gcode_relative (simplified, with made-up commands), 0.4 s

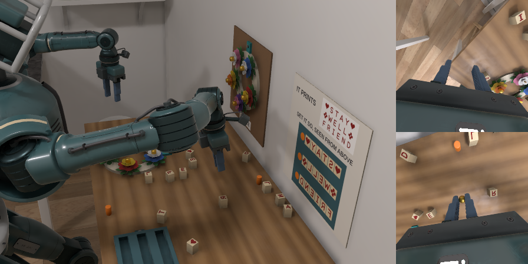R 544 -144 78, 17 -4 -98, -18 -98 0, 15. L 390 392 101, -1 0 -100, 33 -94 0, 49. Base. Camera 28 -1060 753, 39 79 -48, 90 -43 1

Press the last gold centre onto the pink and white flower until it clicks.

T1 G91 G1 X-33.7 Y87.6 Z0.1 A0.0 B0.0 C0.0 S9.0
T2 G91 G1 X-1.1 Y5.1 Z0.6 A0.1 B-0.2 C0.2 S49.4
